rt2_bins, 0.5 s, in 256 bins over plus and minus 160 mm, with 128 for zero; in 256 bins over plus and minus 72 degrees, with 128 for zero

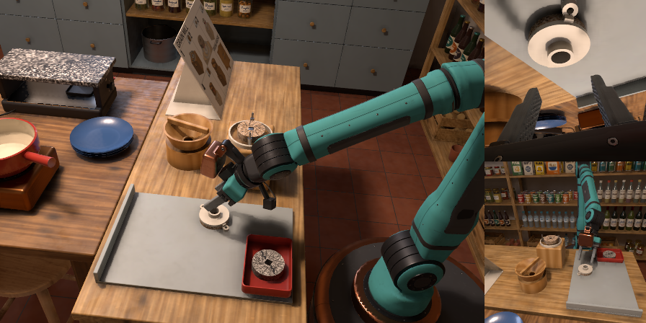R 585 183 88, 61 -1 -79, 2 100 0, 58. Camera 289 908 860, 23 -73 -64, -94 -35 5

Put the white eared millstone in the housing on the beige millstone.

0 129 129 100 128 128 128 135
